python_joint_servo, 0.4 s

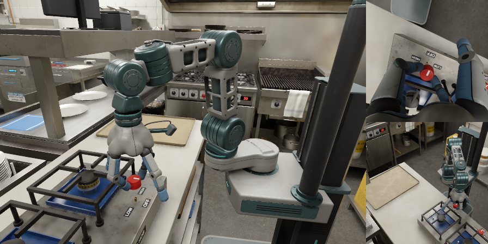R joints -25 -21 3 104 0 74 -16, 441 310 1046, 0 0 -100, 48 88 0, 29, tips 0 -24 156, 99 0 155, 0 24 157, -98 0 156. Torso joints 583. Base. Camera 269 750 1400, 10 -92 -39, -99 -12 2
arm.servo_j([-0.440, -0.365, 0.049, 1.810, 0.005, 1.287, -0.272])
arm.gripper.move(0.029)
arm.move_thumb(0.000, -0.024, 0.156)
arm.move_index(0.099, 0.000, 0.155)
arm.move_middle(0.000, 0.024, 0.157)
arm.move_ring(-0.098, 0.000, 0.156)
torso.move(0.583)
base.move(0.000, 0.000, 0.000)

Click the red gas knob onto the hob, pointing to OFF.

arm.servo_j([-0.439, -0.369, 0.059, 1.829, 0.006, 1.258, -0.277])
arm.gripper.move(0.014)
arm.move_thumb(0.000, 0.000, 0.144)
arm.move_index(0.099, 0.000, 0.156)
arm.move_middle(0.000, -0.011, 0.135)
